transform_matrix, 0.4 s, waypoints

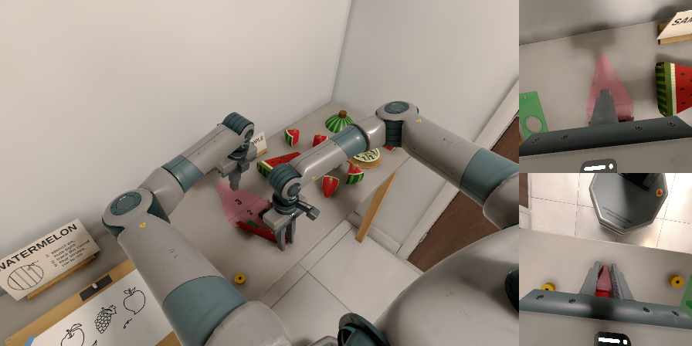R 463 25 15, -10 -3 -99, -31 95 0, 27. L 693 99 75, 14 4 -99, 30 -95 0, 0. Base. Camera 79 299 798, 63 -30 -72, -42 -91 1
right matrix: -0.947 -0.306 -0.096 0.463 -0.304 0.952 -0.029 0.025 0.100 0.001 -0.995 0.015; gripper: 0.027
left matrix: 0.945 0.297 0.137 0.693 0.293 -0.955 0.044 0.099 0.144 -0.001 -0.990 0.075; gripper: 0.000
base: 0.000 0.000 0.000

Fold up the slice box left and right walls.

right gripper: 0.017
left matrix: 0.945 0.297 0.136 0.695 0.293 -0.955 0.043 0.098 0.142 -0.001 -0.990 0.047; gripper: 0.040
